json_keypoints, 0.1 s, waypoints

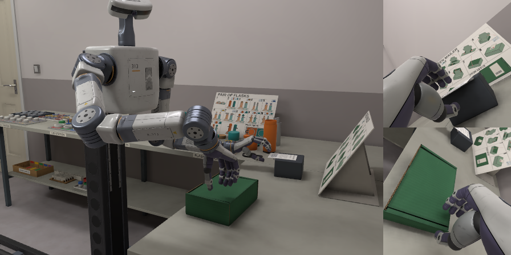R 619 -239 925, 0 -1 -100, 16 99 -1, 42, tips 15 19 124, 21 76 126, 4 75 126, -13 76 121, -28 78 109. L 568 288 878, 86 19 -48, -47 -9 -88, 39, tips 15 -20 124, 21 -74 125, 4 -74 125, -13 -74 122, -28 -76 109. Base. Camera 1060 -1052 1280, -53 82 -20, 84 55 0
{"right": {"points": [618.5, -238.1, 1044.7, 613.6, -269.9, 925.0, 623.8, -208.9, 924.4], "thumb": [15.0, 18.7, 124.2], "index": [21.5, 75.7, 125.6], "middle": [4.1, 75.4, 125.7], "ring": [-12.8, 75.8, 121.4], "little": [-27.9, 77.8, 109.5]}, "left": {"points": [465.2, 265.9, 935.3, 554.5, 285.6, 852.1, 582.1, 291.1, 904.0], "thumb": [15.4, -19.7, 124.3], "index": [20.9, -73.7, 125.2], "middle": [3.9, -73.6, 125.2], "ring": [-12.6, -74.2, 121.8], "little": [-27.7, -75.8, 109.2]}, "base": [0.0, 0.0, 0.000]}

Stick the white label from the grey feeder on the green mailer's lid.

{"right": {"points": [619.8, -237.4, 1044.1, 614.0, -269.4, 924.5, 624.5, -208.3, 923.7], "thumb": [14.6, 18.7, 124.7], "index": [21.4, 75.9, 125.6], "middle": [4.1, 75.2, 125.6], "ring": [-12.8, 75.8, 122.1], "little": [-27.9, 78.0, 109.5]}, "left": {"points": [481.5, 268.6, 935.7, 572.2, 289.0, 855.4, 596.6, 293.6, 901.0], "thumb": [15.3, -22.8, 124.3], "index": [20.9, -69.7, 125.2], "middle": [3.9, -68.6, 125.2], "ring": [-12.6, -69.2, 121.8], "little": [-27.7, -70.8, 109.2]}}
